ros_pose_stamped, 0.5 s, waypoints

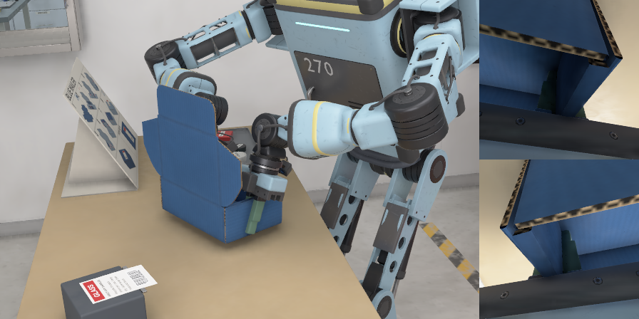R 494 -114 834, 39 -1 -92, 2 100 0, 9. L 501 116 834, 38 -1 -92, 2 100 0, 9. Base. Camera 1318 1111 1487, -59 -72 -36, -76 64 -5
right_pose: {position: {x: 0.4943, y: -0.1140, z: 0.8338}, orientation: {x: 0.009, y: 0.980, z: -0.001, w: 0.198}}
right_gripper: {position: 0.0091}
left_pose: {position: {x: 0.5006, y: 0.1164, z: 0.8338}, orientation: {x: 0.009, y: 0.981, z: -0.002, w: 0.196}}
left_gripper: {position: 0.0091}
base: {forward: 0.0000, left: 0.0000, turn_left: 0.000}

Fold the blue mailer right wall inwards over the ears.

right_pose: {position: {x: 0.4936, y: -0.1167, z: 0.8328}, orientation: {x: 0.009, y: 0.980, z: -0.004, w: 0.198}}
right_gripper: {position: 0.0068}
left_pose: {position: {x: 0.5003, y: 0.1162, z: 0.8330}, orientation: {x: 0.010, y: 0.981, z: 0.001, w: 0.195}}
left_gripper: {position: 0.0064}
base: {forward: -0.0010, left: 0.0020, turn_left: -0.007}
